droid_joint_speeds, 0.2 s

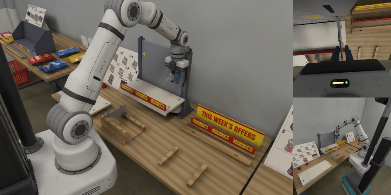R joints -15 34 88 0 57 1, 630 149 283, 0 0 -100, 24 -97 0, 18. Torso joints 515. Base. Camera -27 -592 810, 46 71 -54, 84 -54 0

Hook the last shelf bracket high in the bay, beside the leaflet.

[0.00, -0.40, 0.66, 0.00, -0.26, 0.00, 0.72, 0.000, 0.000, 0.000, 0.00]
